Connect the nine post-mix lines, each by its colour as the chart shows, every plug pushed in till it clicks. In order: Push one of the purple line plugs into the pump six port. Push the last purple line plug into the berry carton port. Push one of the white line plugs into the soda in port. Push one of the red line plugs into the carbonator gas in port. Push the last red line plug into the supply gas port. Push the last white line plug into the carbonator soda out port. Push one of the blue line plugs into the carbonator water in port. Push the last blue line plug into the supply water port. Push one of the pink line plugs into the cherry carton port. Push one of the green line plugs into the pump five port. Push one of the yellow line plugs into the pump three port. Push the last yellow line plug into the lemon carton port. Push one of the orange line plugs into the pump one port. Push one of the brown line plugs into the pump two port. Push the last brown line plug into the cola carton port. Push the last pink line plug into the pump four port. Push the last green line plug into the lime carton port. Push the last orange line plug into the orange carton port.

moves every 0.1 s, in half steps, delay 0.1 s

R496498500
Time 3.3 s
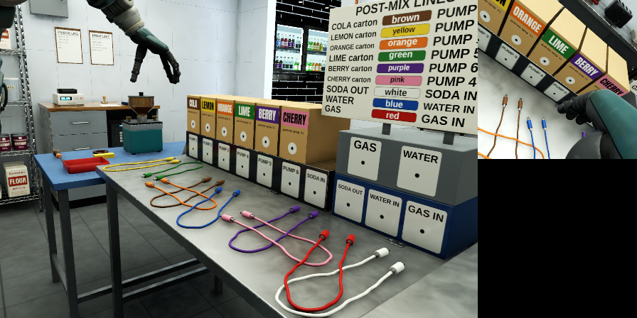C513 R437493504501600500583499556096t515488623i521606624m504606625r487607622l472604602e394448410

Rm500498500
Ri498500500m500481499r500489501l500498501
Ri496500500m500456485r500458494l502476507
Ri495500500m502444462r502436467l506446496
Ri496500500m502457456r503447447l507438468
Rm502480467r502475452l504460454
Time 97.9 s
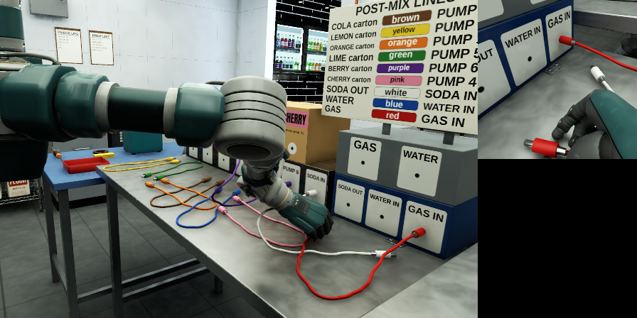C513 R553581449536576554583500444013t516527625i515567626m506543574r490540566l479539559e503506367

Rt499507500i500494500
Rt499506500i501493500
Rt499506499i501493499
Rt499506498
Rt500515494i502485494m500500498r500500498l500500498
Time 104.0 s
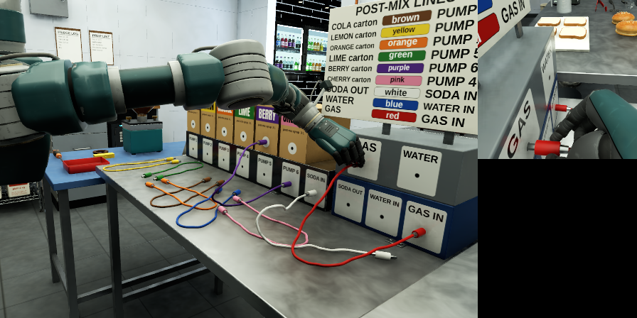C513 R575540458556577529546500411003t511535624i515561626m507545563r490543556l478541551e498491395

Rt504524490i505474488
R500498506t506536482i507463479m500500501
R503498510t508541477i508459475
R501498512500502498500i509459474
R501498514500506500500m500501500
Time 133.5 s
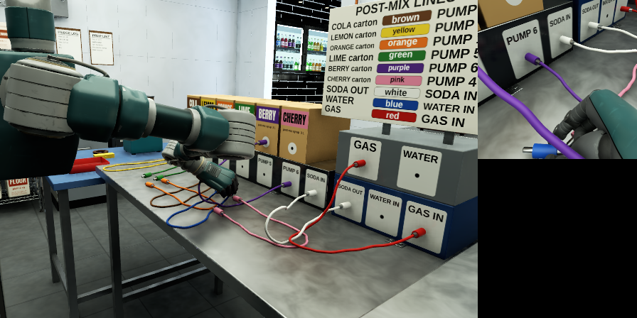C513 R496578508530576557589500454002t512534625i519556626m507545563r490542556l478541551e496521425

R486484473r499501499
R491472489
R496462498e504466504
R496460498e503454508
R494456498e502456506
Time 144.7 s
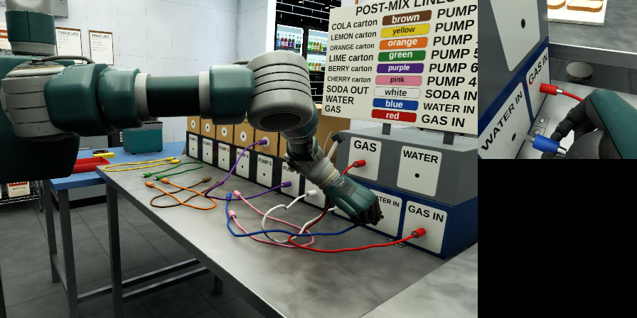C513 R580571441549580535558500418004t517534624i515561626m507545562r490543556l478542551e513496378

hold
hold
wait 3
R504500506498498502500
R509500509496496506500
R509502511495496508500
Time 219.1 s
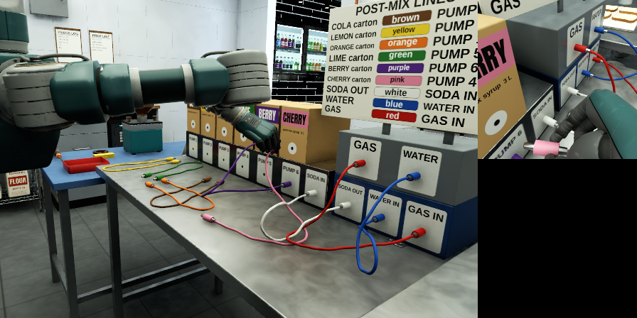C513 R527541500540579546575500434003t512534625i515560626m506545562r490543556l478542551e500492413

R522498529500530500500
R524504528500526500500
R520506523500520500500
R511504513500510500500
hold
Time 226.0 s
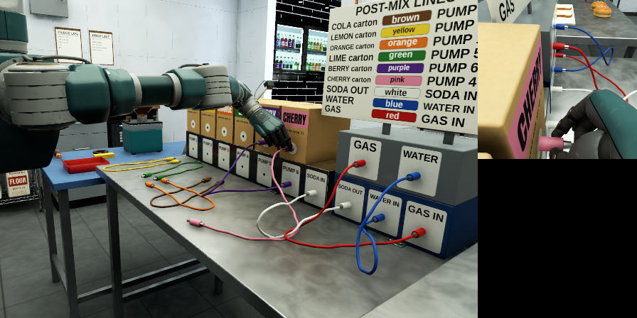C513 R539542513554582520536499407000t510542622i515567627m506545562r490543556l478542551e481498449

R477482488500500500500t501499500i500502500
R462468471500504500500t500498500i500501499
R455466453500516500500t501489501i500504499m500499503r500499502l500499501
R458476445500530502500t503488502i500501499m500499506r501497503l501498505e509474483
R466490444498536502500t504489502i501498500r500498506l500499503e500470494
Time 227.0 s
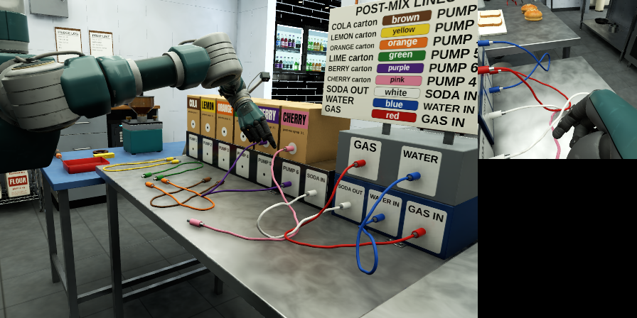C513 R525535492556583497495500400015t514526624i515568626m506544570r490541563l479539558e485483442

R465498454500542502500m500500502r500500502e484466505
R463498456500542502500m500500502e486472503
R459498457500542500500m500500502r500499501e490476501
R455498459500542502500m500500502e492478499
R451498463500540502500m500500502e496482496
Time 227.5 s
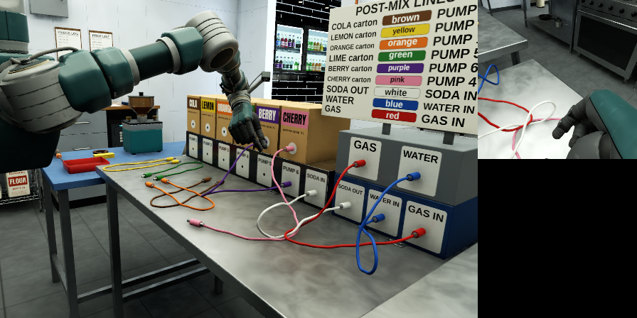C513 R516536480551583478460500408014t515527624i515568626m506543573r490540566l478539560e482473441

R449498465500540502500e499486492
R448498468500540502500e505492488
R448498472500540502500e509494483
R448498476500540500500e515502481
R448498479500540500500
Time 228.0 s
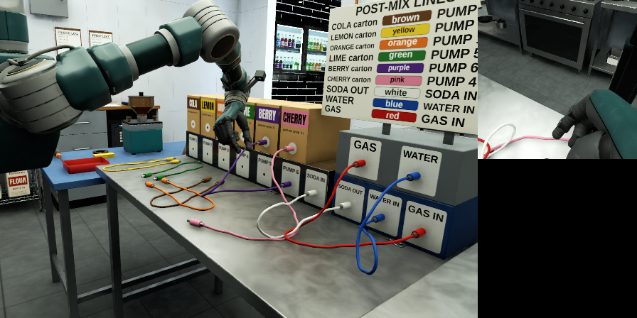C513 R502535471539584462431500428014t515527624i515568626m507543574r490540566l478539560e482468438

R449500481500540502500
R449498485502540502500
R449498491502540500500
R450498495500540500500
R452500497500540502500e516506477
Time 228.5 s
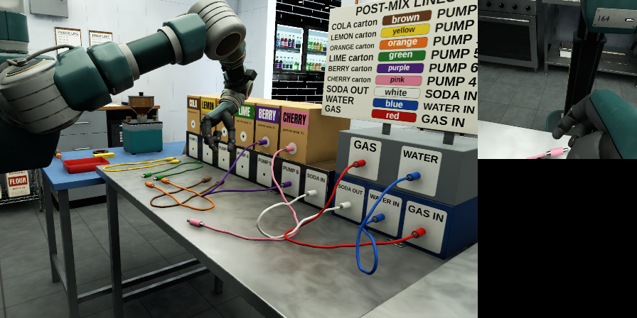C513 R489535467523585452410500457014t515527624i515568626m507543574r490540566l478539560e485467432

R452500499502540502500e524514470
R454500501502540500500e526518466
R456500505502540500500
R459498509502540500500
R459498511502540500500e518512469
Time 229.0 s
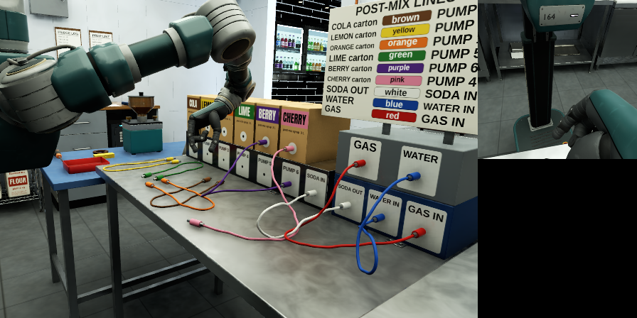C513 R478536467506585448401500488014t515527624i515568626m507543574r490540566l478539560e490469424

R463498513502540500500e520516467
R467500514502538500500e520520467
R467500516502538500500e518520469
R467500518502538500500e514514471
R473498520502538500500
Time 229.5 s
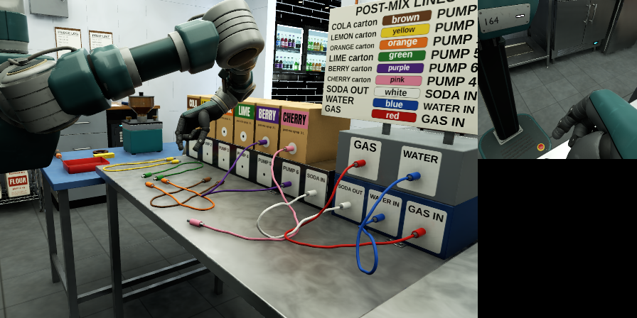C513 R467536472486586451404500527014t515527624i515568626m507543574r490540566l478539560e494472416

R475498518502534500500
R481500513500528498500
R485500511500520498500
hold
hold
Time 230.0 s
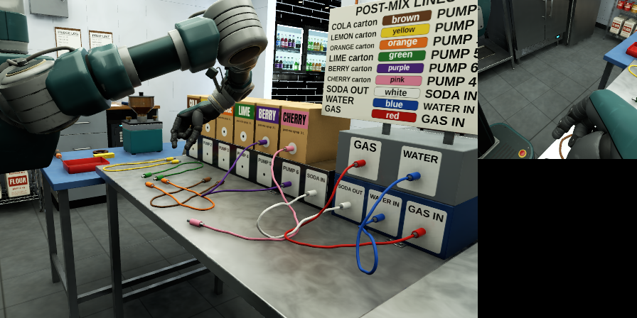C513 R463535476475586456413500550014t515527624i515568626m507543574r490540566l478539560e496471411

hold
B501502500
B504509500
R496500500500500500500 B508519500
B512530500
B516539500
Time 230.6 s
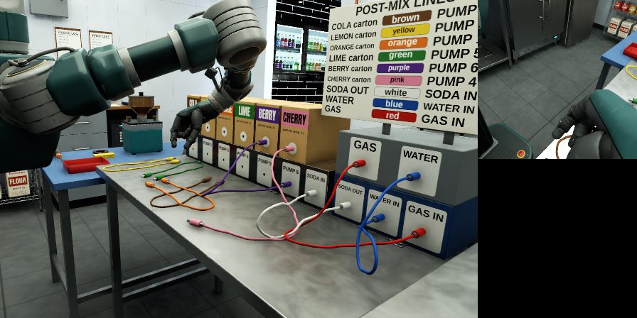C513 R462535479475587457413500550014t515527624i515568626m507543574r490540566l478539560e494471415

B520547499
B523554499
B525559499
B526562499
B527564499
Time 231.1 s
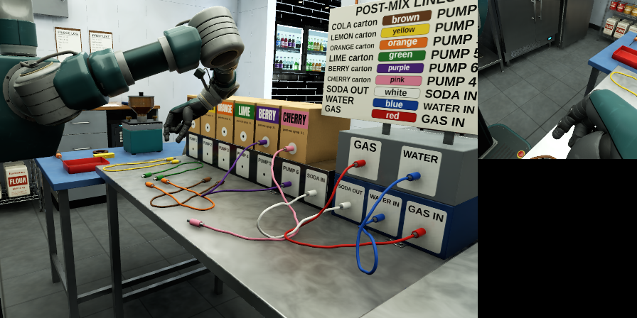C513 R451535505475586456413500550014t515527624i515568626m507543574r490540566l478539560e484472440

B527564499
B527563499
B526560499
B524555499
B520548499
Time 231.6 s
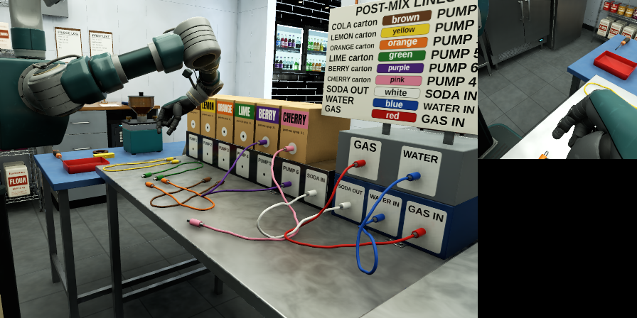C513 R438535538474586457414500550014t515527624i515568626m507543574r490540566l478539560e471472472

B517541499
B513533499
B510523500
B506513500
hold
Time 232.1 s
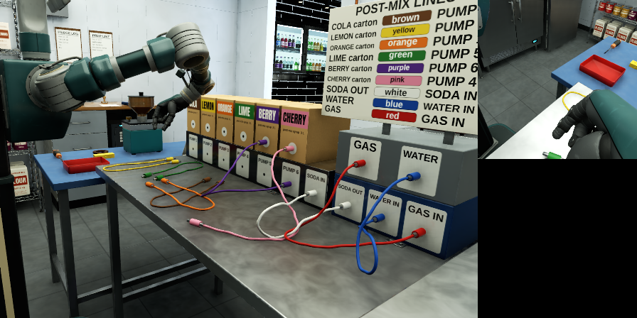C513 R430535558474586456414500551014t515527624i515568626m507543574r490540566l478539560e462471492

hold
hold
hold
hold
R501520508
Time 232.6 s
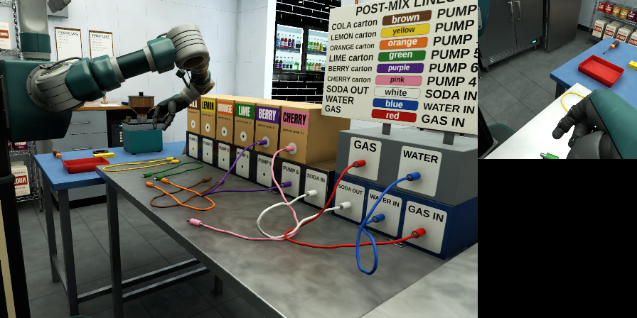C513 R430535558474586457414500551014t515527624i515568626m507543574r490540566l478539560e462472493

R505544510
R509566513
R509576517
R509586519
R507588518
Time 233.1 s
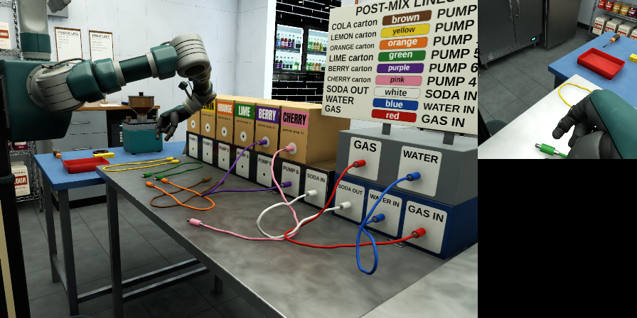C513 R432548562474586456414500551014t515527624i515568626m507543574r490540566l478539560e463478498

R505582512e507566518
R500570506
R498556502
R496540500502498498500
R496522500
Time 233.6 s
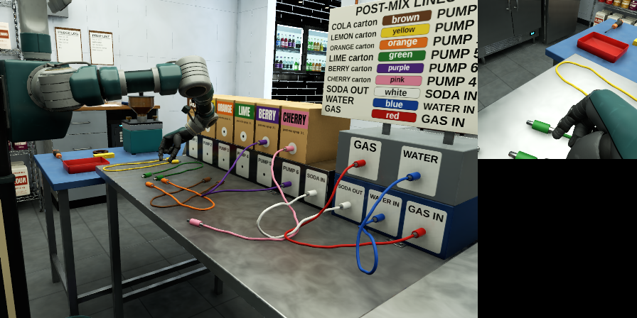C513 R433566564474586456414500551014t515527624i515568626m507543574r490540566l478539560e464492504

hold
hold
hold
hold
R495508492492502505500
R491520483487504509500
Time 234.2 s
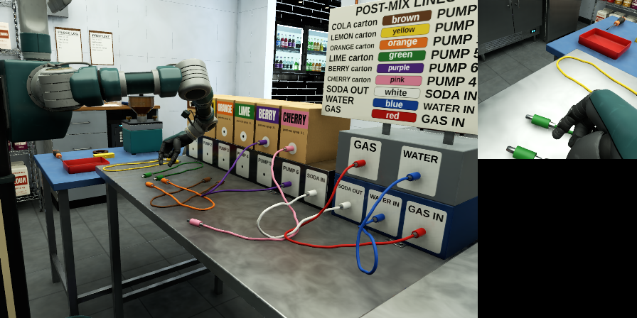C513 R433571564475586456413500550014t515527624i515568626m507543574r490540566l478539560e464494504

R488528477483504511500
R488528475483502509500
R489532481486502507500
R491534487492502505500
R493528492
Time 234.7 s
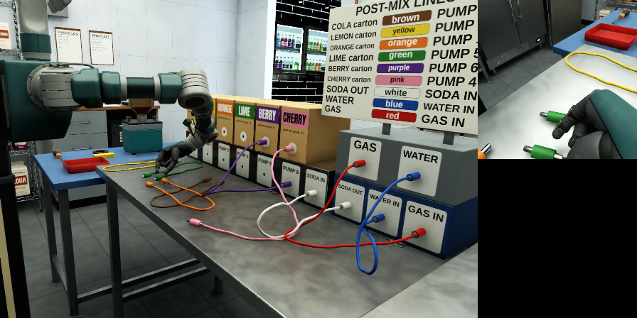C513 R431578559467577446415500553014t515527624i515568626m507543574r490540566l478539560e464500506

R496520496
R496514498
R498512498
hold
R498508498
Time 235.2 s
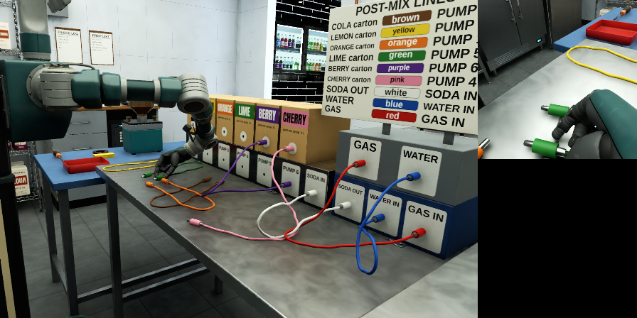C513 R430582558466577446415499553014t516527624i515567626m507543574r490540566l478539560e464503507

Rt499504500i500494500
hold
Ri500493500
Rt498504500i500491499
R500508496498500498500t499504500i501491499
Rt499504500i501491499
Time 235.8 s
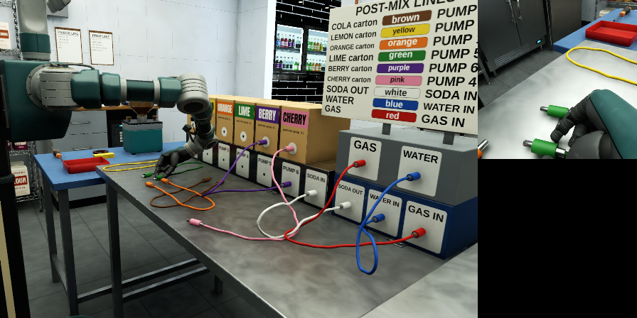C513 R430582558466577446415499553009t516530624i516565627m506543574r490540566l478539560e464504507

Rt499503499i501494498
Rt499513495i502485494m500500497r500501498l501500498
Rt500522491i503476489r500500497
Rt501525490i504475488m500500497l501501497
Rm500500497r500500497
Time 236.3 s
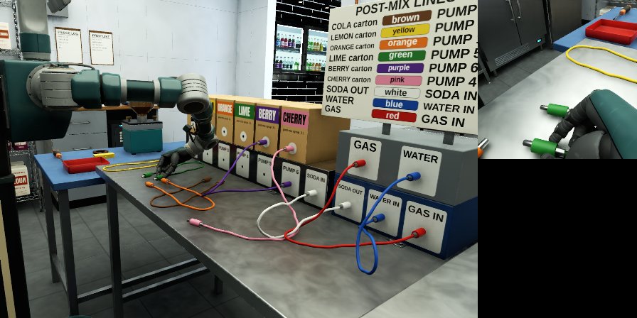C513 R431582558466576445415500553004t517532624i518558626m506543572r490540564l479539558e464504507

Ri499475488m500500497r500500497l501500497
Rm500500497l500500498
Rm500500497r500500497l500500498
Ri503476489m500500497l500500498
R498498498
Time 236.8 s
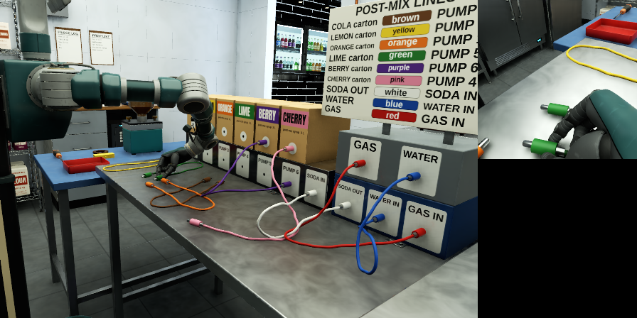C513 R431582558466576445415500553003t517533624i517558625m507544568r490540560l479540555e464504507

R498482498m500500497r500501497l500501498
R500458494500498500500
R501434490502494500500t503517495i501482493m500501497l500501498
R508430477500484500500t503510497i499489496r500501499l500501498
R517442463500472500500
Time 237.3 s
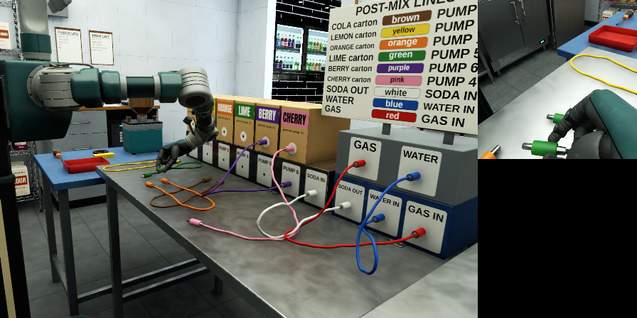C513 R431573556468577445413500550004t515533624i518558626m507544563r490541557l478541552e465499504

R525456450500464500500t503514496i501486495r499502499l500501499e505486482
R528460444500460500500t502517495i503484494e505488484
R528464444500460500500t502519494i503482493e503482484
R526464446500460500500t502521492i504479491e501476486
R526466446500460500500t502524491i504477490e501478486
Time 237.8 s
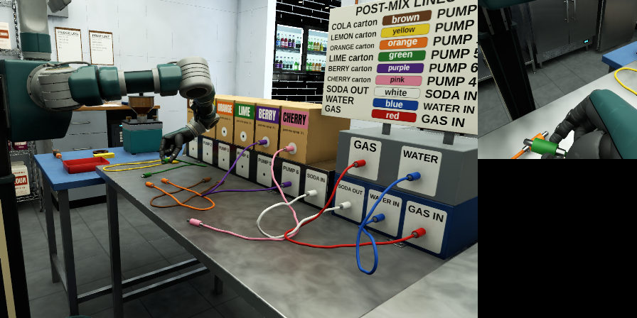C513 R439562543488577438402500519004t517532624i516558625m507545563r490543556l478542551e466492499

R528466448500460500500t503525490i505476489e501478484
R531472450500460500500
R533476456500460500500
R535480459500460500500e497478492
R536482463500460500500e497478492
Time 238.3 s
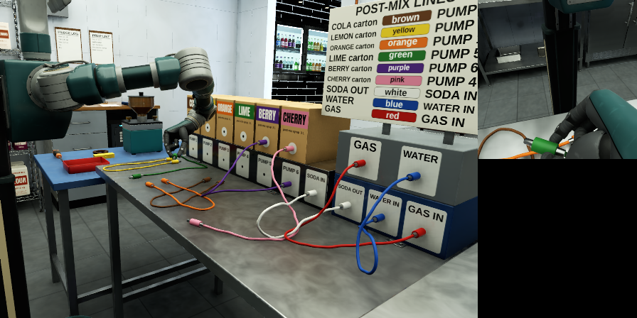C513 R449554530510578438401500483003t517533624i516558625m507545563r490543556l478542551e466486495

R538486467500460500500e498482494
R540492469500460500500
R542496473500462500500t501521492i504479491m500501500
R543496477500462500500t501523491i504477490
R543498481500460500500t501521492i504479491
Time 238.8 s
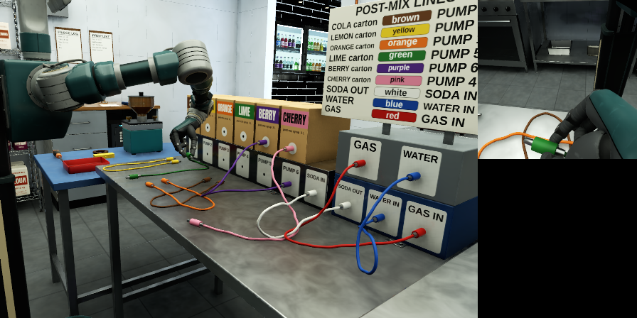C513 R461552522531578446413500450004t518533624i516558625m507545563r490543556l478542551e466482492

R541498483500460500500t501518494i503481493
R541498485500460500500t502520493i501478491
R539498489500460500500t502523491i500476489
R538500493502462500500t502521492i502478490
R538500497502462500500t501514495i502486495
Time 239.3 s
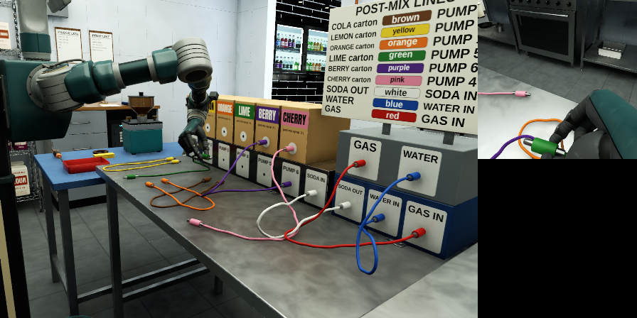C513 R473552518548579461437499422004t517533624i517558626m507545563r490543556l478542551e466481489

R538498501500460500500t501511497i500489496e497488492
R537498507500460500500t501513496i502488496
R535498512500460500500t501515495i502486495
R533500512500460500500t501514496i502488496
R533500514500460500500t501513496
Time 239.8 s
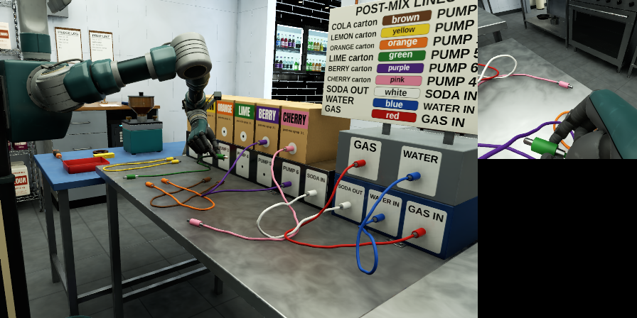C513 R484552520558579480468500405005t517532624i516558626m507545563r490543556l478542551e466478486

R533502514502462500500t501515495i503486495
R531504518502462502500t500513496i502487496
R527508520500460502500t500511496i502489496
R524512522500460500500t500513496i501488495
R520516523500460500500t500515495i502485494
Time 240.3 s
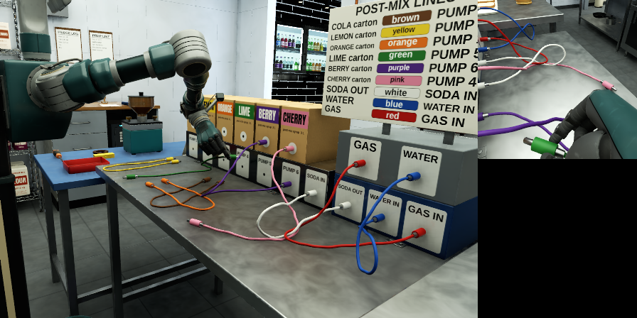C513 R493554526560580502503500400005t518532624i516558626m507545563r490543556l478542551e466477482

R518520525500460500500t501518494i503483494
R514524529502462500500t500516495i502486495e509526481
R510528533502462502500t500518494i503483494e514548473
R510532533500460502500t500520493i503481492e512548475
R516534529500462500500t501523492i504478491e508538477
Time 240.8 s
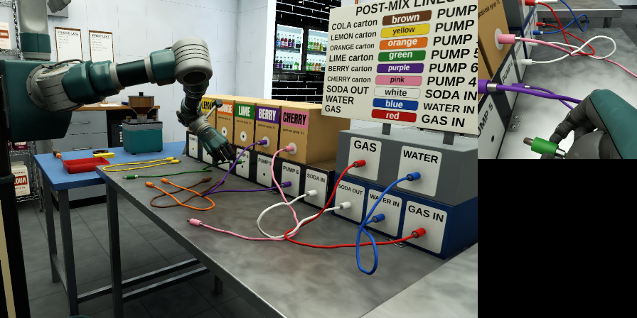C513 R498560534555580523538500407004t517532624i516558626m507545563r490543556l478542551e467482479

R523534520500466500500t501525490i504476489e508538467
R536534504502474500500e505542460
R551530480502486500500i503476489e503542452
R554524470e501534454
R546518471
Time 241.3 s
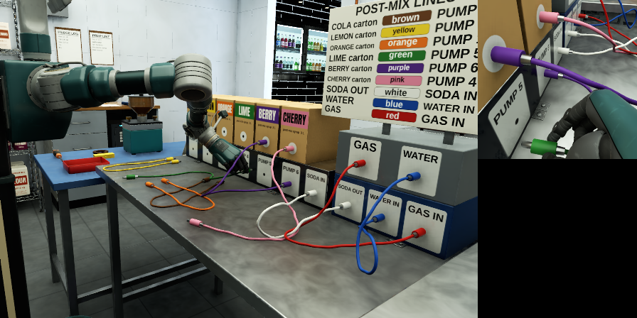C513 R508569536549580534557500418003t516533624i518558626m507545563r490543556l478542551e469492470

R531512480t501517494i501480492
Rt500511497i500486495
hold
hold
R498498498i502487496
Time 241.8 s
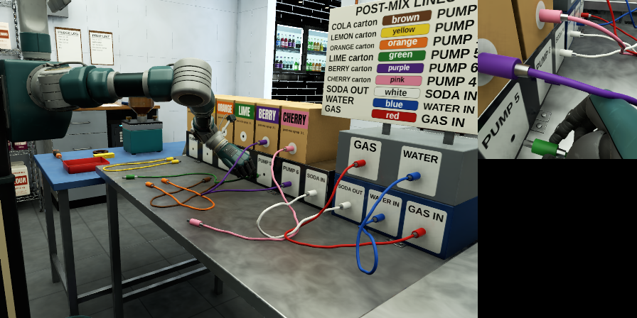C513 R513571532549580535557500418005t515532624i516558626m507545563r490543556l478542551e469495466

hold
hold
hold
hold
hold
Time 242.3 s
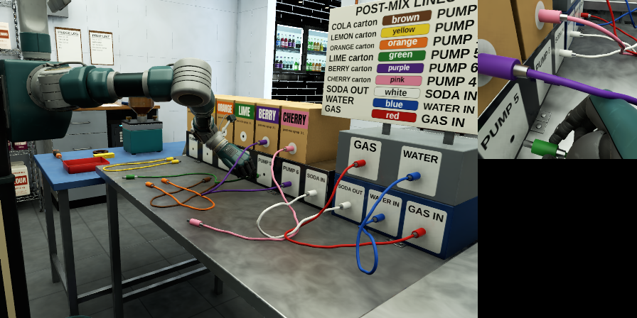C513 R513571532549580535557500418005t515532624i516558626m507545563r490543556l478542551e469495465

hold
hold
hold
hold
hold
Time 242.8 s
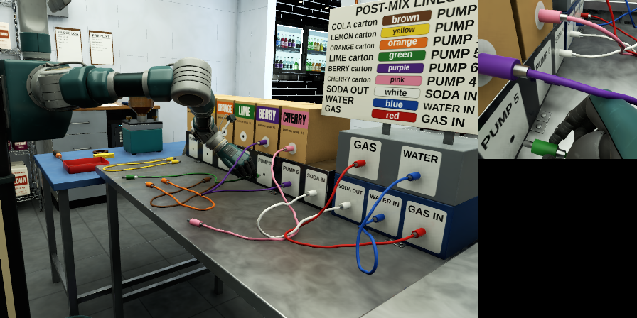C513 R513571532549580535557500418005t515532624i516558626m507545563r490543556l478542551e469495465

hold
hold
R504498506
R513496511502500498500
R515496513
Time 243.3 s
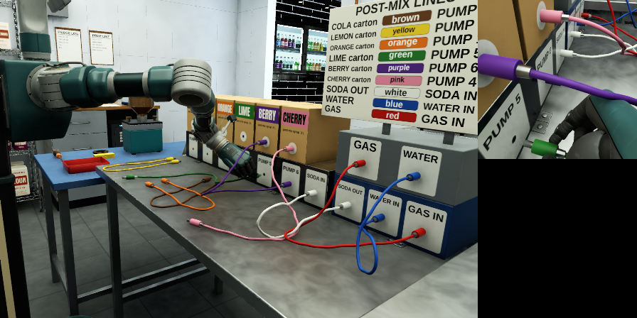C513 R514571533549580535557500418005t515532624i516558626m507545563r490543556l478542551e469495466

R509498509
R506498506
R504498504
R504498504
R502500504
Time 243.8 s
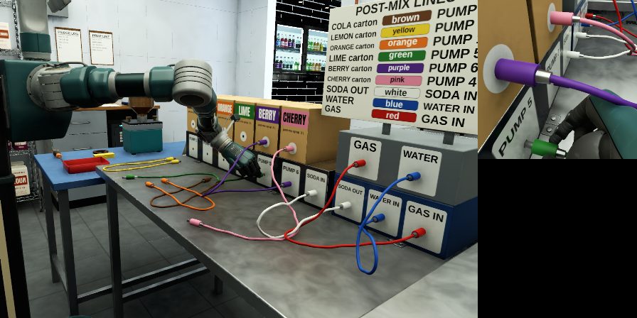C513 R517571535550579535557501418005t515532624i516558626m507545563r490543556l478542551e469495468

hold
Rt502514496i502486495
R498498502t502517495i503483494
Rt503519493i504481492
R500498502t504525491i505475489
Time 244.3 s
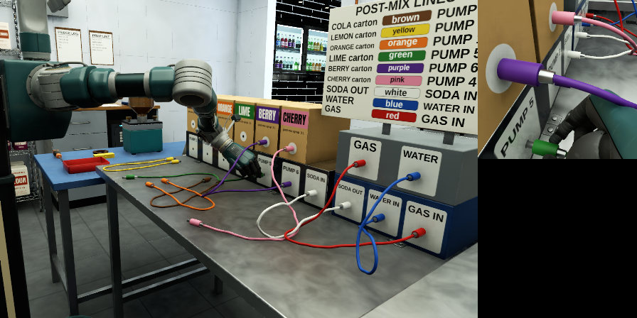C513 R518571535550579535557501418005t515532624i516558626m507545563r490543556l478542551e469495468

R502498504t505536483i507464479m500499501l501500501
R505498508t506541478i507459473
R505498510500502500500t507542477
R505498512500504500500i509459473m500500499
R503498514500506500500
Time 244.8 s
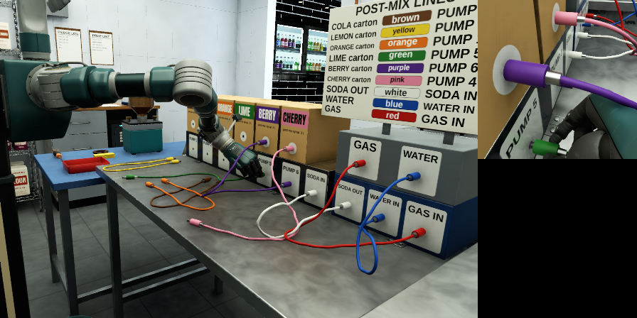C513 R518571536550580534556501417002t515534624i516558626m507544564r490543556l478542551e469496469

R505496516500506498500
R505498518500506498500
R507498518502506498500t508539479i510456472
R507498516502504500500
R507496514t509536481i511454471
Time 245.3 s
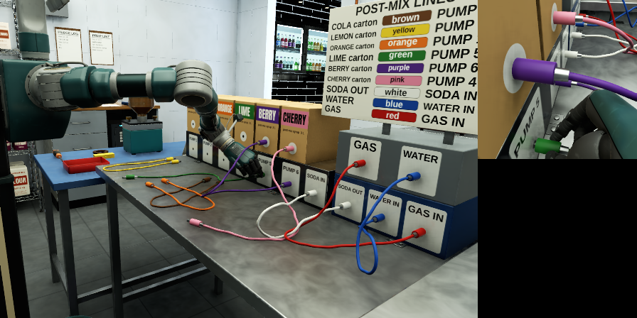C513 R519571537552580531551500414001t513537623i515561626m507545562r490543556l478542551e469496474

hold
hold
R498498506t506528487i508462480
R494498502t502510497i502486496
Rt500499500i500501500
R492494503i500502500
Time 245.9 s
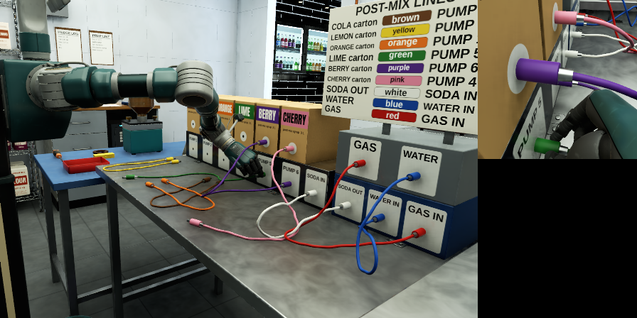C513 R519571538552580531551500414002t514536623i515562626m507545562r490543556l478542551e470496474

R478480494t500499500i500502500
R457466483500500498500t500497500i500500499
R429456485500506498500t500494500i500502499m500500502r500499501l500499501
R410456496500510498500t501492501i500504499r500498504l500500503e498478504
R399460513500512498500t501493501i500503499m500500505r500499503l501498505e500480526
